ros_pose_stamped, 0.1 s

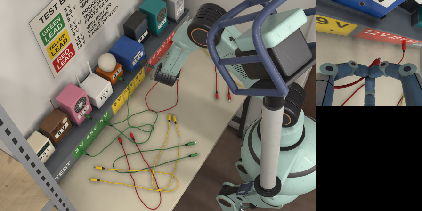R 514 -53 89, 46 -47 -75, -44 -86 26, 2, tips 0 -9 132, 6 3 131, -9 7 132. Base. Camera -164 806 1541, 34 -41 -84, -83 -55 -7
pose: {position: {x: 0.5143, y: -0.0531, z: 0.0894}, orientation: {x: 0.919, y: -0.179, z: 0.289, w: 0.200}}
gripper: {position: 0.0021}
thumb: {thumb_x: 0.0000, thumb_y: -0.0092, thumb_z: 0.1323}
index: {index_x: 0.0059, index_y: 0.0030, index_z: 0.1308}
middle: {middle_x: -0.0093, middle_y: 0.0066, middle_z: 0.1324}
base: {forward: 0.0000, left: 0.0000, turn_left: 0.000}

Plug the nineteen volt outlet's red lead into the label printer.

pose: {position: {x: 0.5133, y: -0.0485, z: 0.0997}, orientation: {x: 0.926, y: -0.107, z: 0.317, w: 0.176}}
gripper: {position: 0.0000}
thumb: {thumb_x: 0.0000, thumb_y: -0.0062, thumb_z: 0.1305}
index: {index_x: 0.0035, index_y: 0.0018, index_z: 0.1294}
middle: {middle_x: -0.0058, middle_y: 0.0031, middle_z: 0.1292}
